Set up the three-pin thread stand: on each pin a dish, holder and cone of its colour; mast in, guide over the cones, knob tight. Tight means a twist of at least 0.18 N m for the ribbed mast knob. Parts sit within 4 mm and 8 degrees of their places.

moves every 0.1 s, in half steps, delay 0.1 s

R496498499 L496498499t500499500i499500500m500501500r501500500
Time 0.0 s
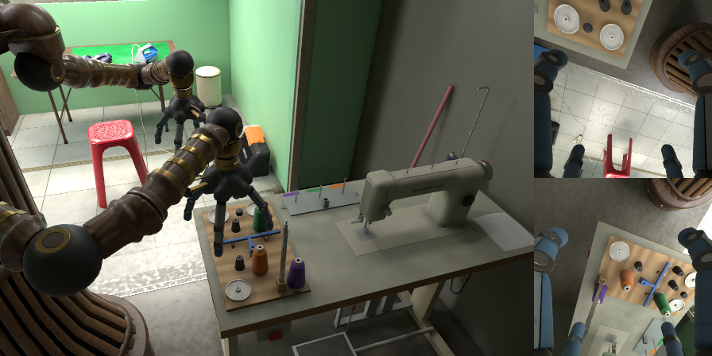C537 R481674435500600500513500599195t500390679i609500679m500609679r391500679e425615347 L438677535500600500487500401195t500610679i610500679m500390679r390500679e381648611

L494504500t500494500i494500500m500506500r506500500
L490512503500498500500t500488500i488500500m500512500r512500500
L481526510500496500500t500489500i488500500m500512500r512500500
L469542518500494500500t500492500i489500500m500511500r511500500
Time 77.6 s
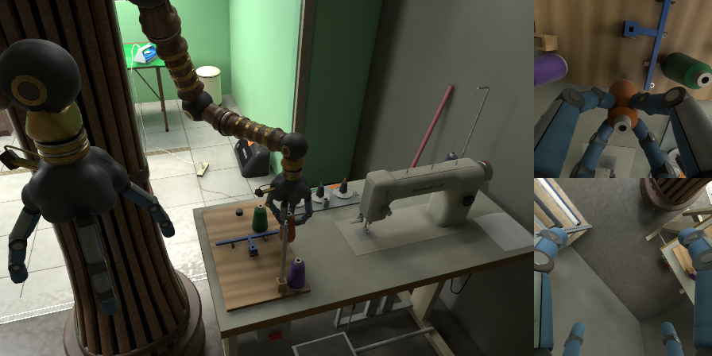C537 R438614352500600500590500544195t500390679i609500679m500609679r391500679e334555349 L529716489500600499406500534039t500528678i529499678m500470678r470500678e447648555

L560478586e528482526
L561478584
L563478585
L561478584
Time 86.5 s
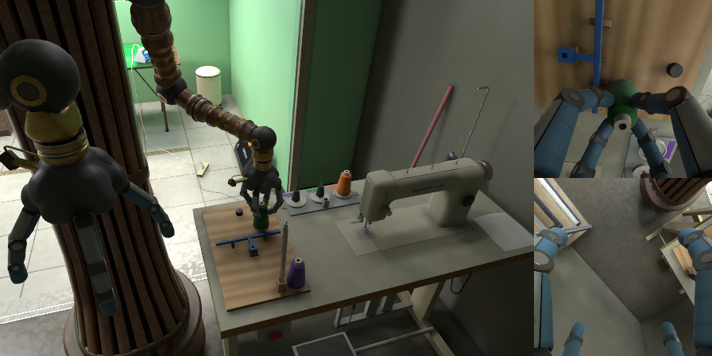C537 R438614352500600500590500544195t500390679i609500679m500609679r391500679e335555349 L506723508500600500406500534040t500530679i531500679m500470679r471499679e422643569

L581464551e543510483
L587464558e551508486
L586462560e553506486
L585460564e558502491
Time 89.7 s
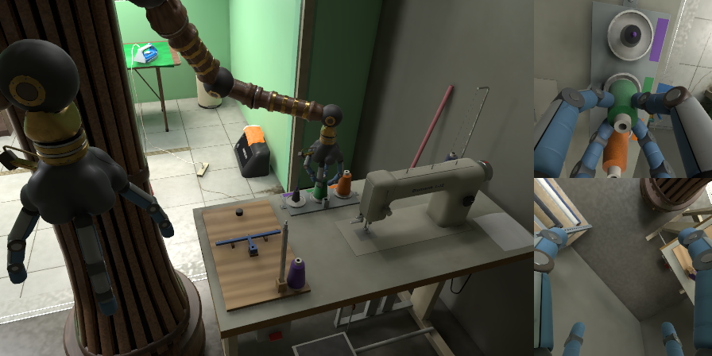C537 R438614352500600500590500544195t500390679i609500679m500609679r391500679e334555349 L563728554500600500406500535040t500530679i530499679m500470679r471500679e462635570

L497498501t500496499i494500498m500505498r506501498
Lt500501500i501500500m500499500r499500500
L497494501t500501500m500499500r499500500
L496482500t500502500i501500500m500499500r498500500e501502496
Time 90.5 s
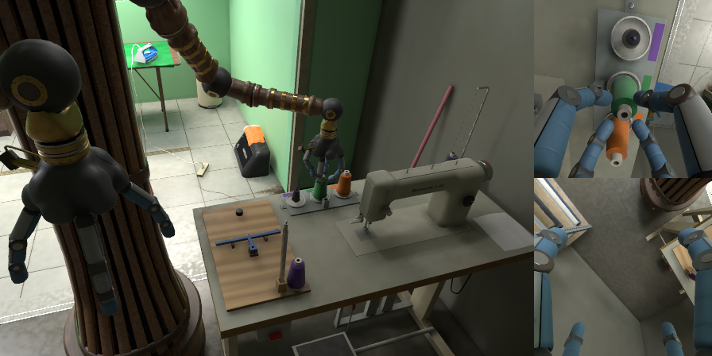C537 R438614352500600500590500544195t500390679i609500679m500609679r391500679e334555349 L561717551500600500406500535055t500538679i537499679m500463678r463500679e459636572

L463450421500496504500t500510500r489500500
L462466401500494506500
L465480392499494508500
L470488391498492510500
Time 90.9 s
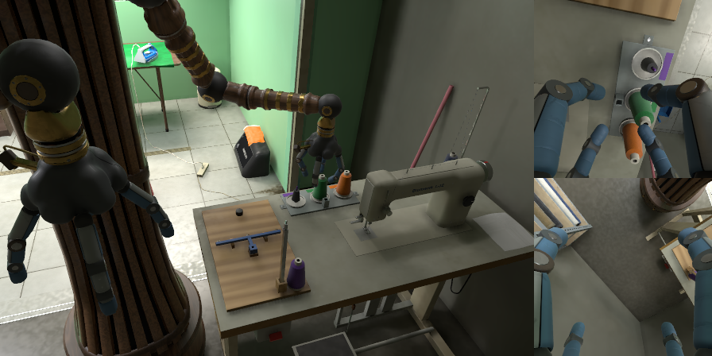C537 R438614352500600500590500544195t500390679i609500679m500609679r391500679e334555349 L554709531496600499405497531075t500547679i548499679m500453678r452500679e458639566

L474494391498492510500
L476496392500490511500
L476498392498490510500i500501500
L478498392498492510500e534512442
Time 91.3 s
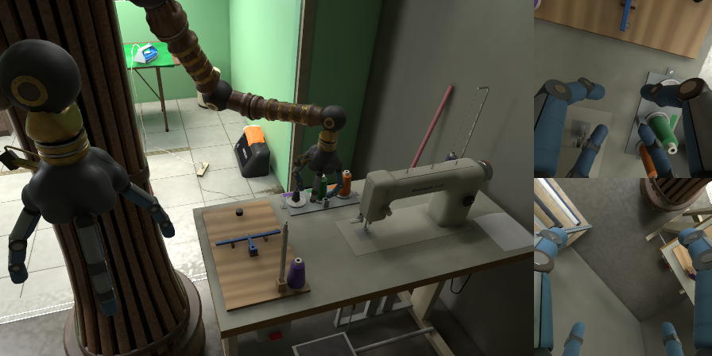C537 R438614352500600500590500544195t500390679i609500679m500609679r391500679e334555349 L548709504488599498403488523075t500548679i548500679m500453678r452500679e464642556

L481498391498492510500
L479500391499490508500
L481498391499490508500
L481496391497492507500
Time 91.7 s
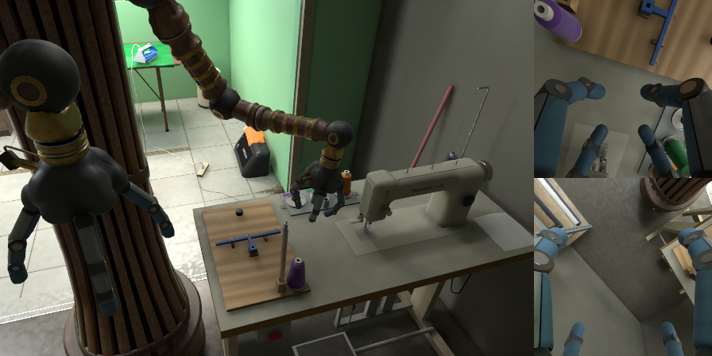C537 R438614352500600500590500544195t500390679i609500679m500609679r391500679e334555349 L545709483481598497403482517075t500548679i548500679m500453678r452500679e472643544

L480496393497492507500
L478496392497492507500
L476496393498494506500e547486452
L473502399499496504500e555474470
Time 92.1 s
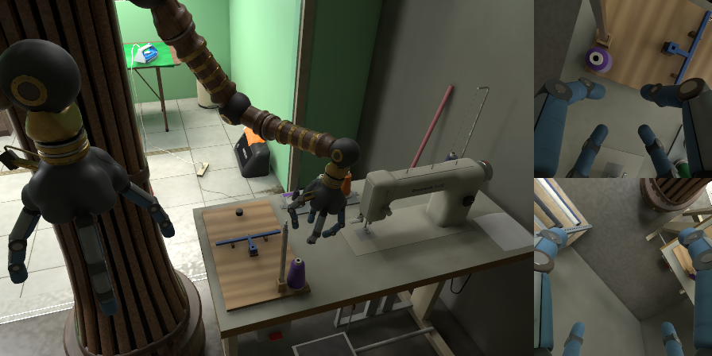C537 R438614352500600500590500544195t500390679i609500679m500609679r391500679e334555349 L540709456475597496404476511075t500548679i548500679m500453678r452500679e481641533

L472508414497496501500e552472478
L479514444
L484518474
L490512494
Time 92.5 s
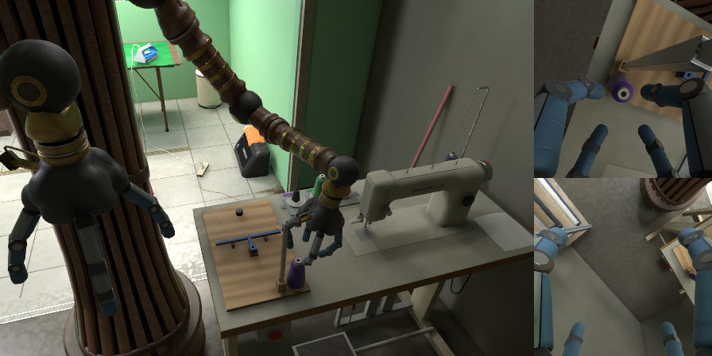C537 R438614352500600500590500544195t500390679i609500679m500609679r391500679e334555349 L536713445475597495404475510075t500548679i548500679m500453678r452500679e487638529

hold
hold
hold
L496508500t500498500i498500500m500502500r503500500
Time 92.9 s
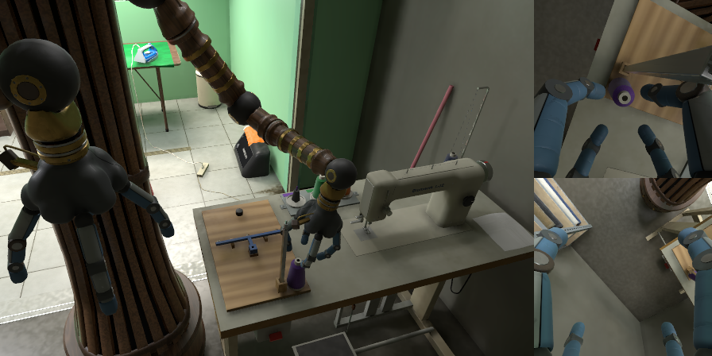C537 R438614352500600500590500544195t500390679i609500679m500609679r391500679e334555349 L536713445475597494404476510075t500548679i548500679m500453678r452500679e486639530

L492522499t500496500i495500500m500504500r505500500
L486540499t500496500r505500500
L484552498500500500500t500496500i495500500m500504500r505500500
L484548498t500496500i495500500m500504500r505500500
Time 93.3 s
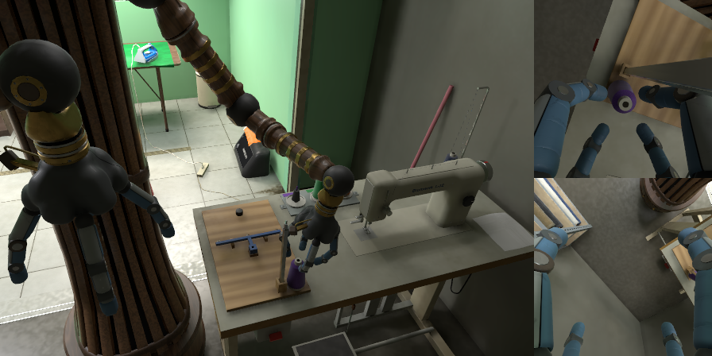C537 R438614352500600500590500544195t500390679i609500679m500609679r391500679e334555349 L534721444475597494404475510067t500543679i543500679m500457678r457500679e485640528

L487536499500500500500t500496500i495500500m500504500r505500500
L491522501t500496500i495500500m500504500r505500500
L493512502t500496500i495500500m500504500r505500500
Lt500496500i495500500m500504500r505500500
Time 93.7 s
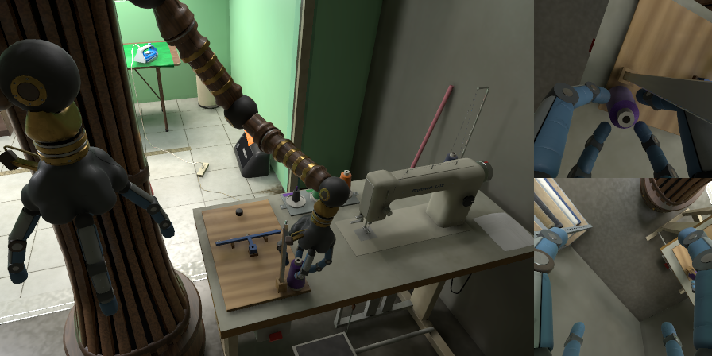C537 R438614352500600500590500544195t500390679i609500679m500609679r391500679e334555349 L532727444474596495404475510057t500538678i537500679m500461678r463500679e483641527

L497500501t500496500i495500500m500504500r505500500
L497498501t500496500i495500500m500504500r505500500
Lt500496500i495500500m500504500r506500500
Lt500496500i495500500m500504500r506500500
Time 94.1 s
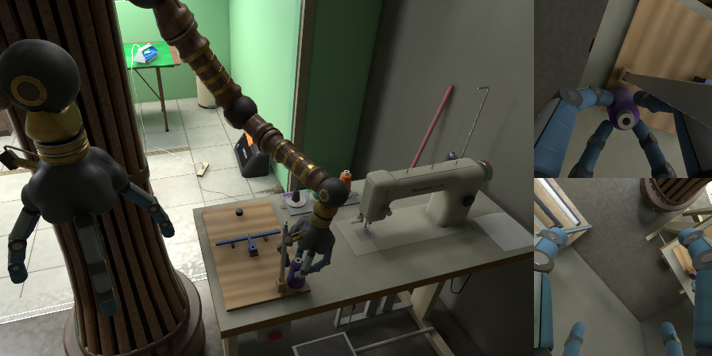C537 R438614352500600500590500544195t500390679i609500679m500609679r391500679e334555349 L532727444474597494404475510047t500533679i532500679m500466678r469500679e483641527

Lt500496500i498500500m500504500r501500499
Lt500501500i500500499m500504500
Lt500499500i497500499m500501500r503501499
Lt500494497i490500496m500507497r512501496
Lt500487494i482500492m500514493r519500492
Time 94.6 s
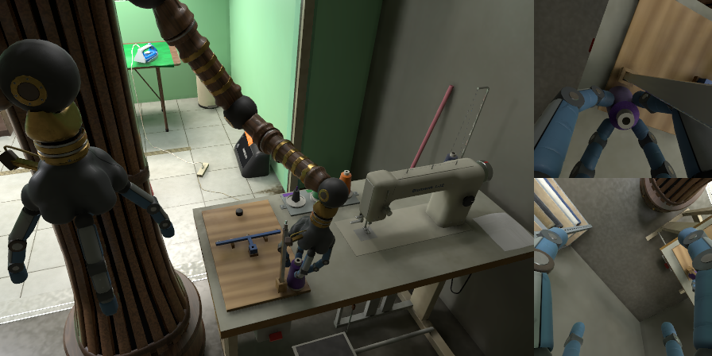C537 R438614352500600500590500544195t500390679i609500679m500609679r391500679e334555349 L532727444474597494404475510042t500531679i530500679m500469678r471500679e483641527

Lt500485493i478500489m500519490r523500489
hold
hold
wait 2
L497490501
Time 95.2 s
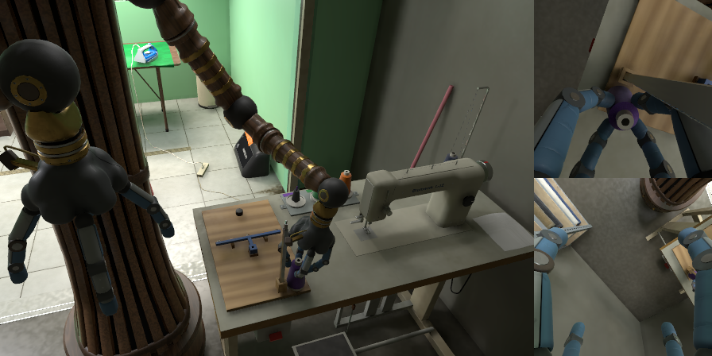C537 R438614352500600500590500544195t500390679i609500679m500609679r391500679e334555349 L532727444474597494404475510040t500530678i530500679m501470678r472499679e483641527

L501480503
L519468512
L537460526
L548452547500502500500
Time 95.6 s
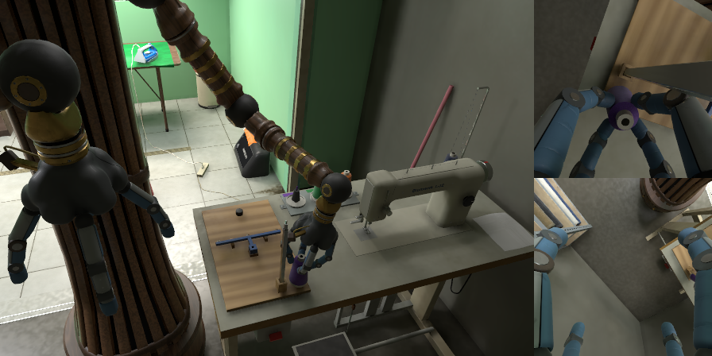C537 R438614352500600500590500544195t500390679i609500679m500609679r391500679e334555349 L536722446475597495404475510040t500530678i530500679m500470678r472499679e486639529

L548448569500504500500e518482531
L534452587500504500500
L513458598501504498500
L496466604501506498500
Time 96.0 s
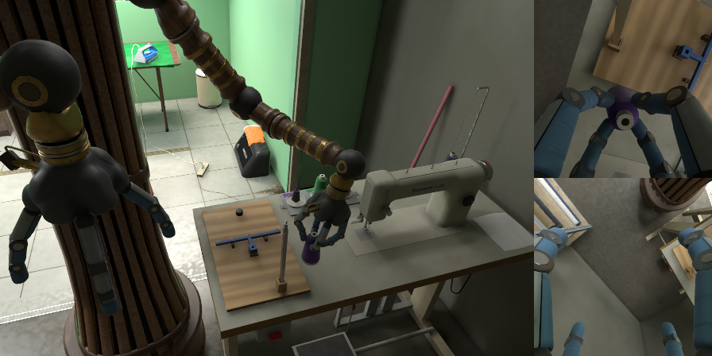C537 R438614352500600500590500544195t500390679i609500679m500609679r391500679e334555349 L544712464475597495404476513040t500530678i530500679m500470678r472499679e485637540

L484474606501506498500
L478480605503506499500
L476484604502508501500e471484574
L473486606502508501500e476474583
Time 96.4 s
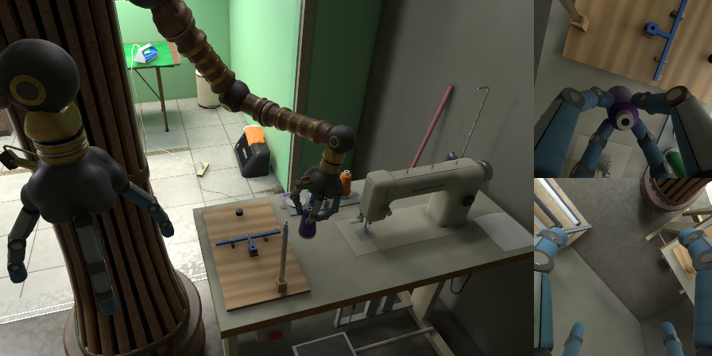C537 R438614352500600500590500544195t500390679i609500679m500609679r391500679e334555349 L541707487477597496404478518040t500530678i530500679m501470678r472499679e475637555

L474488608502506501500e480462593
L474488608502506501500e477462585
L478488610500506500500e468470571
L483488607500506500500
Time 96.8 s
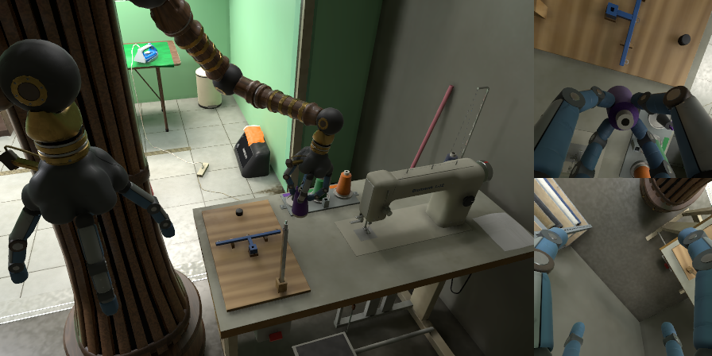C537 R438614352500600500590500544195t500390679i609500679m500609679r391500679e334555349 L536705510478598497405479522040t500530678i530500679m500470678r472499679e467630574

L488488607502506501500
L496490608502506501500
L503492607501504498500
L511494597501502498500
